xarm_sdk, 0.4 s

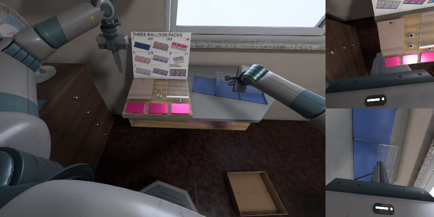R 841 -207 64, 71 3 -71, 71 3 71, 1. L 611 412 185, 0 0 -100, 26 -96 0, 0. Base. Head 18 50. Camera 130 24 544, 61 19 -77, 30 -95 0
right.set_servo_cartesian([841.5, -206.7, 64.1, 135.0, 0.0, 92.7])
right.set_gripper_position(6)
left.set_servo_cartesian([610.7, 411.5, 184.8, 179.9, 0.0, 15.3])
left.set_gripper_position(0)
base.move(0.0, 0.0, 0.0)
head.move(17.6, 49.8)

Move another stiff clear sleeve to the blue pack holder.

right.set_servo_cartesian([850.3, -205.8, 58.4, 134.8, 0.0, 92.8])
right.set_gripper_position(2)
left.set_servo_cartesian([610.0, 411.5, 185.4, 179.8, 0.0, 15.3])
base.move(-0.1, 0.1, 0.0)
